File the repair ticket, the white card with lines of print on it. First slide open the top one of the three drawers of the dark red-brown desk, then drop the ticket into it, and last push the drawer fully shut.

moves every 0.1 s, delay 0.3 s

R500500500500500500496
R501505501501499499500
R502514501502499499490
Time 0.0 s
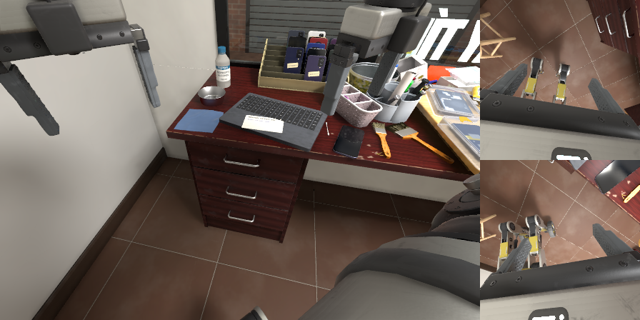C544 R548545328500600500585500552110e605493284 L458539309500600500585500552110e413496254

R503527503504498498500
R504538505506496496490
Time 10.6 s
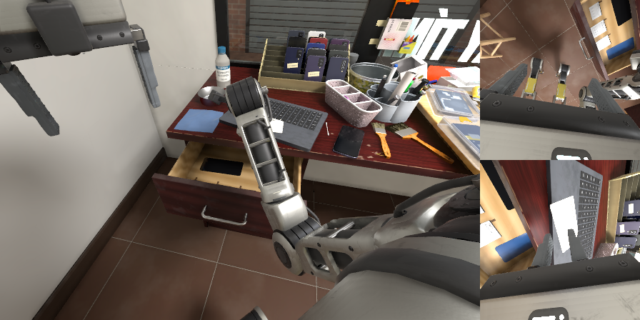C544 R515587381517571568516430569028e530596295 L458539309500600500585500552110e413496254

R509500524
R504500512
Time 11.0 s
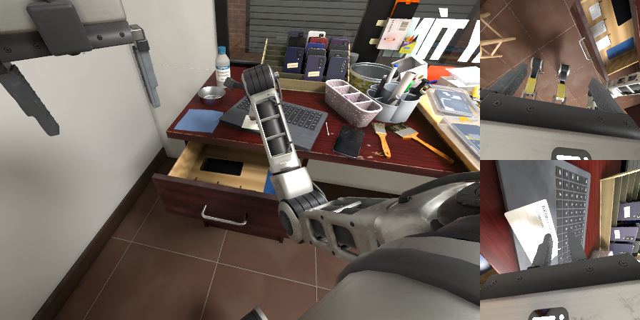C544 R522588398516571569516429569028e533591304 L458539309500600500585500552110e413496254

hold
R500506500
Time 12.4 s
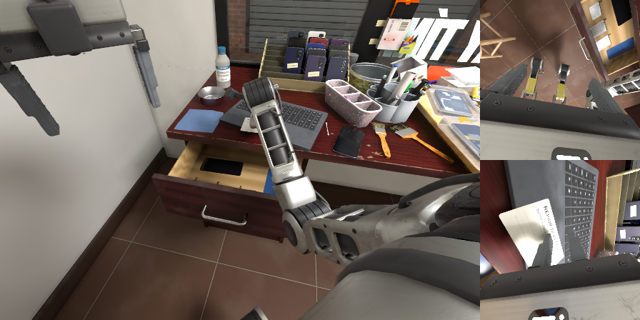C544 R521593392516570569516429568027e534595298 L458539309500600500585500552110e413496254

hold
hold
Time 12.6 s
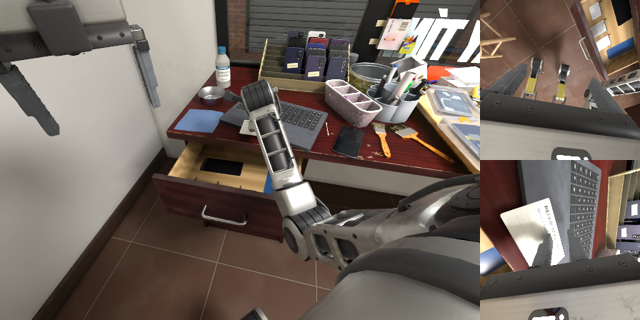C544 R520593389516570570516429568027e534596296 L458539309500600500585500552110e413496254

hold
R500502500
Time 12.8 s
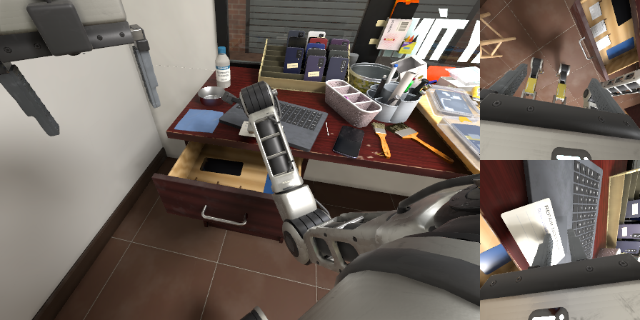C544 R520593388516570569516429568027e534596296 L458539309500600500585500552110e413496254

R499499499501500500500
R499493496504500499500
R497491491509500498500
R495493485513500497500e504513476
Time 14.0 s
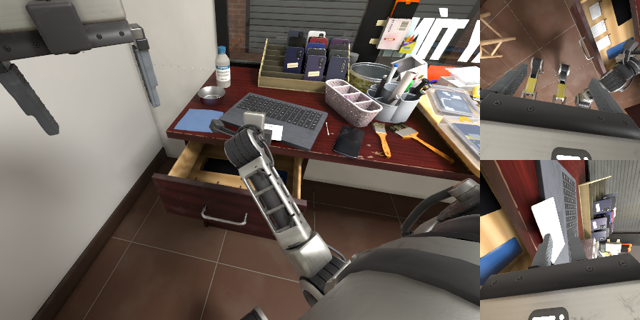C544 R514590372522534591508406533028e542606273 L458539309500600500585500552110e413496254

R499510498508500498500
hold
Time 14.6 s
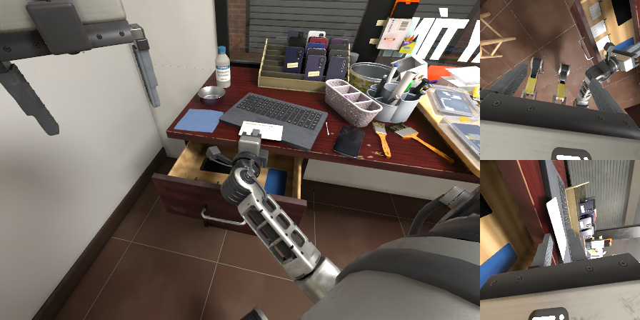C544 R514595370523516596504401516028e547607266 L458539309500600500585500552110e413496254

R501500500
R501500501
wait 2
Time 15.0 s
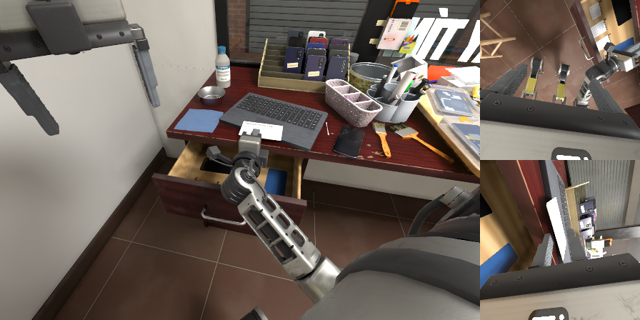C544 R514594370523516596504401516028e548607266 L458539309500600500585500552110e413496254

hold
R502500507
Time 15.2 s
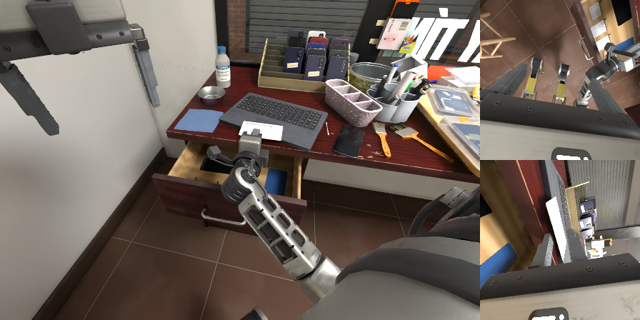C544 R514595370523516596504401516028e548607266 L458539309500600500585500552110e413496254

R504501514501500500500
R504501517
R503500515
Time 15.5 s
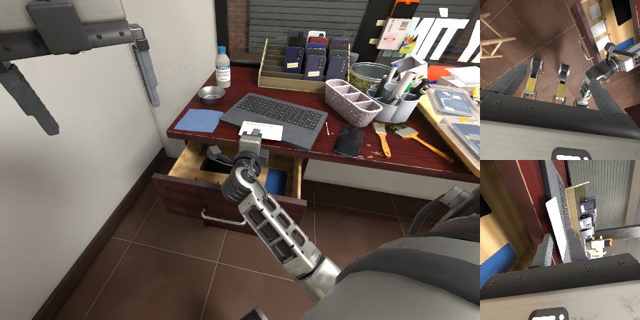C544 R514595370523517596504401516028e548607267 L458539309500600500585500552110e413496254

R502500510
R501500505
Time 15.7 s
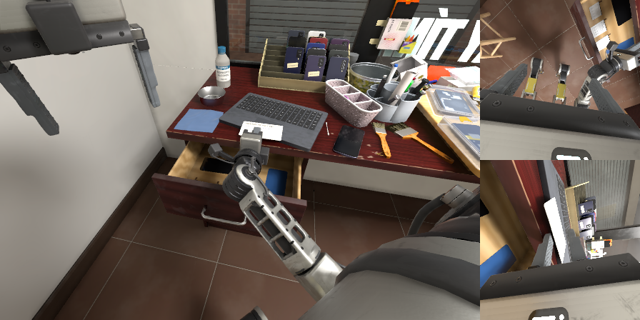C544 R515595375523516596504401515028e548606270 L458539309500600500585500552110e413496254

hold
hold
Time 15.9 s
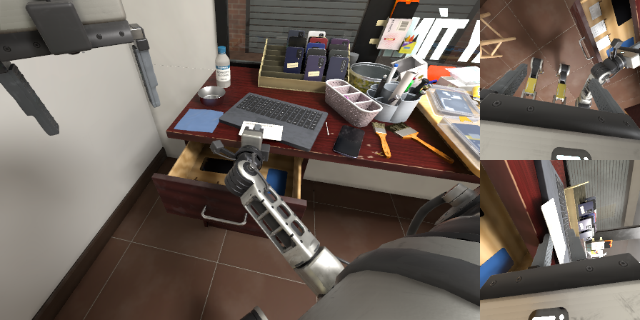C544 R515595377523516596504401515028e548606271 L458539309500600500585500552110e413496254

R501500500500500500472
hold
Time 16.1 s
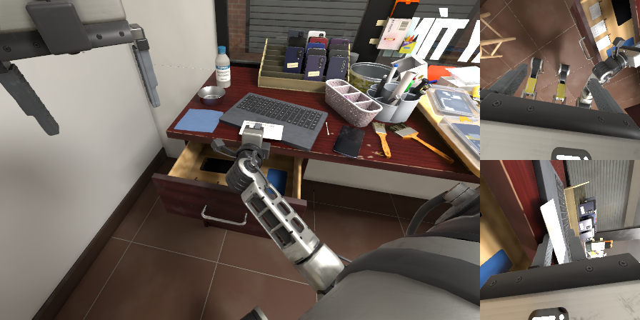C544 R516595378523516596504401515028e548606272 L458539309500600500585500552110e413496254

R500500500
hold
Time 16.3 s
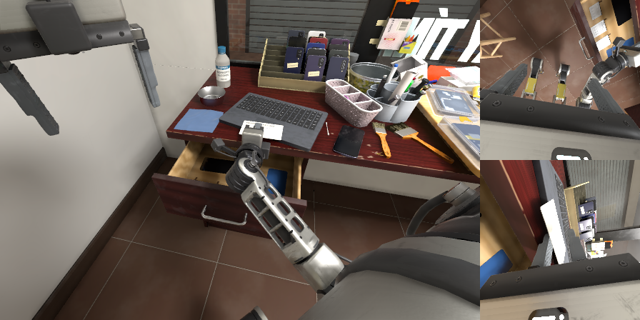C544 R516595378523516596504401515022e548606272 L458539309500600500585500552110e413496254

hold
hold
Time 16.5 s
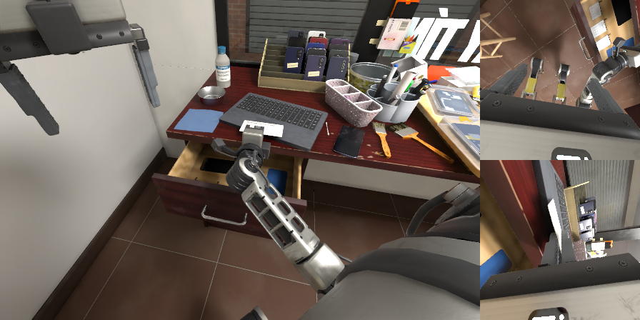C544 R516595378523516596504401515000e548606272 L458539309500600500585500552110e413496254

hold
hold
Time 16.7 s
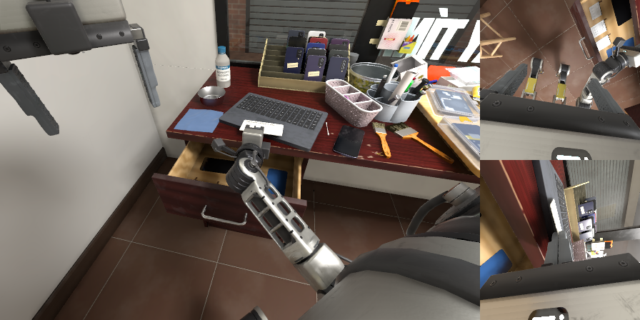C544 R516595378523516596504401515000e548606272 L458539309500600500585500552110e413496254

hold
R499500500
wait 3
R501494496496500501500
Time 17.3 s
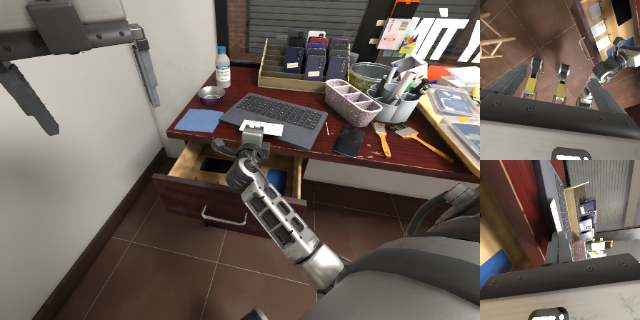C544 R515595378523516596504401515000e547606272 L458539309500600500585500552110e413496254

R501487490491500502500
R499483484487500503500
R495484478484500503500
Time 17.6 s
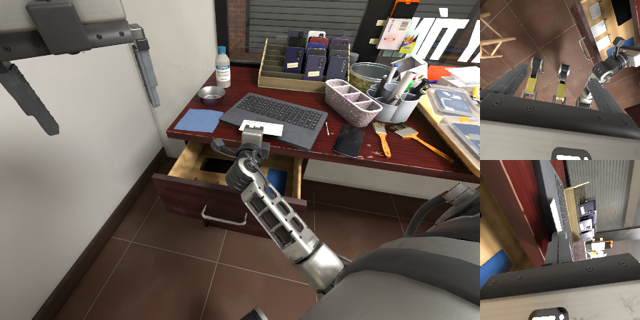C544 R515595378523516596504401516000e547606272 L458539309500600500585500552110e413496254

R490487472483500503500
R487491467482500504500
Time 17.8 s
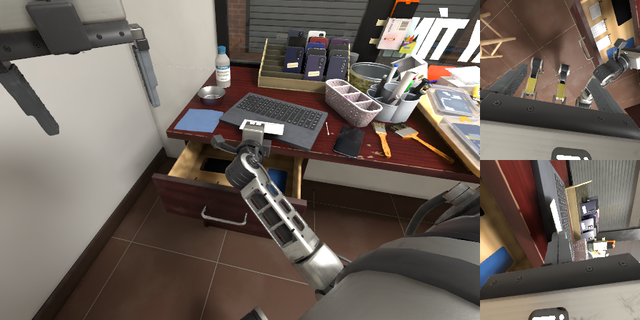C544 R516590374522527594507404527000e545606272 L458539309500600500585500552110e413496254

R486494466482500504500e474495502
R486498468482500504500e482495510
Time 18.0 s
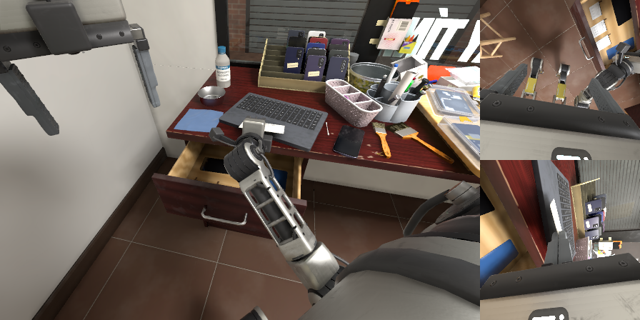C544 R514588370521537591508407536000e539606272 L458539309500600500585500552110e413496254

R489507477483501504500e486495511
R492517487483501504500e489496510
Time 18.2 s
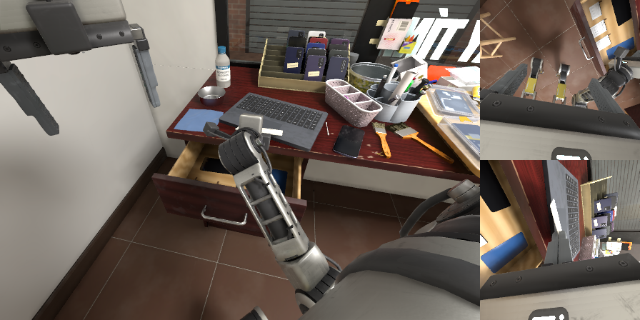C544 R511586362520549585511413548000e534605272 L458539309500600500585500552110e413496254

R495528497482501504500e492496507
R499537506482500504500e497497507
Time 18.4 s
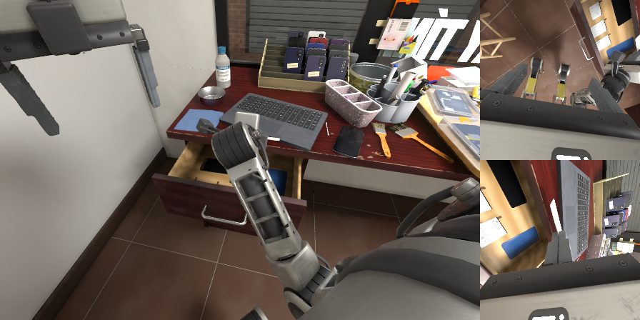C544 R508587355518563576514422561000e531604274 L458539309500600500585500552110e413496254

R500542510483500504500e495497505
R501543511483500504500
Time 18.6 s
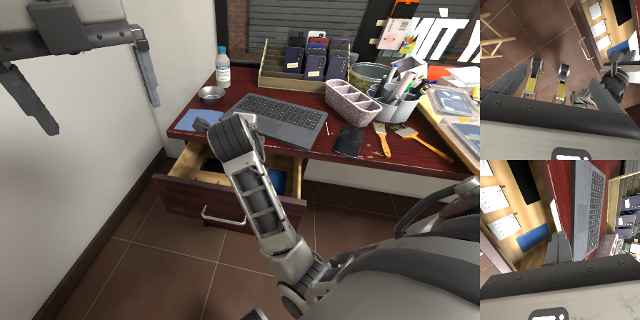C544 R507593354516573567517431571000e529603276 L458539309500600500585500552110e413496254

R500542511483500504500
R500539510484500504500
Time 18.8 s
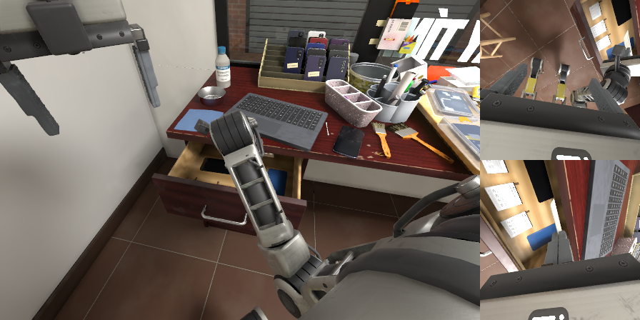C544 R507602356514581557519441579000e528603277 L458539309500600500585500552110e413496254

R500530508488500503500
R500520505492500502520
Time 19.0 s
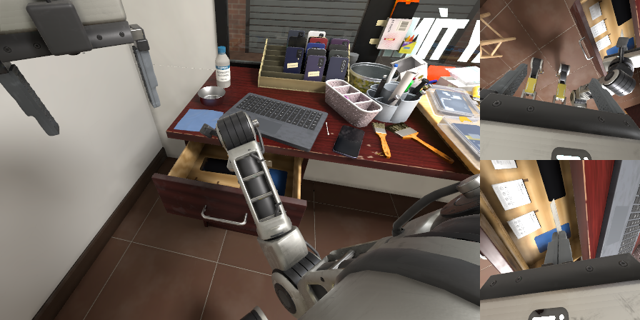C544 R507611359511588546521453586000e527602279 L458539309500600500585500552110e413496254

R500510503496500501500
R501503501
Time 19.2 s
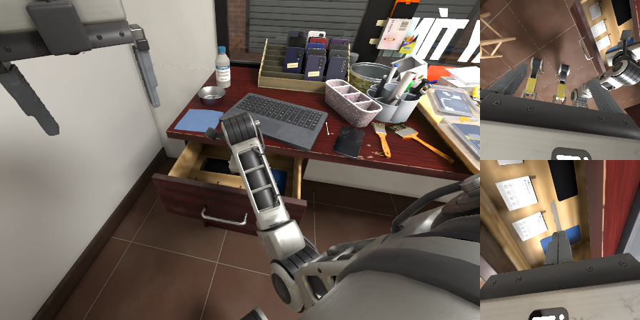C544 R507618361509593537522462590000e526601281 L458539309500600500585500552110e413496254

hold
hold
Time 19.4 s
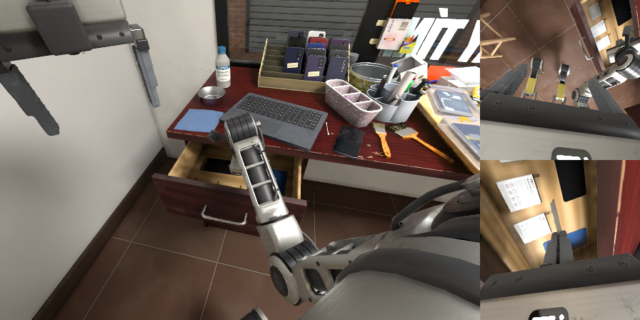C544 R507621361508594534522465591020e526600282 L458539309500600500585500552110e413496254

hold
Re506500503
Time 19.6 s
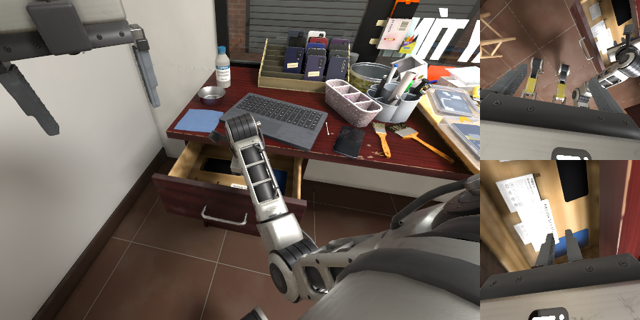C544 R507621361508594533522466591020e526600282 L458539309500600500585500552110e413496254

Re518501510
R500500500e528501516
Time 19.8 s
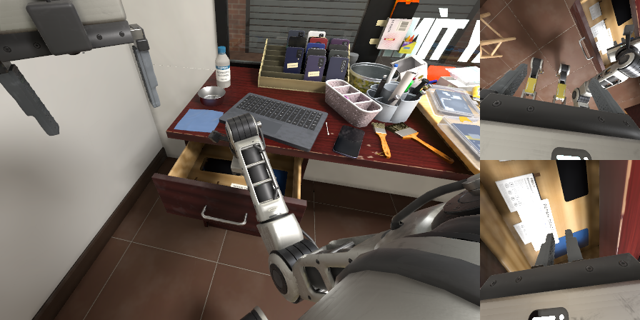C544 R507621361508594534522466591020e526600282 L458539309500600500585500552110e413496254

Re531499518
Re531496519
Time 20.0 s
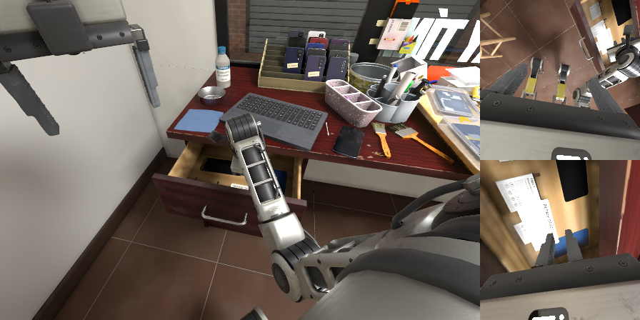C544 R507621361508594534522465591020e530601284 L458539309500600500585500552110e413496254

Re530494520
Re529492520
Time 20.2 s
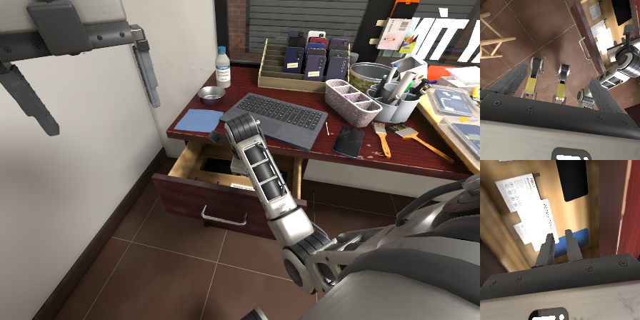C544 R507621361508594534522465591020e537601288 L458539309500600500585500552110e413496254

Re527489520
Re526487520
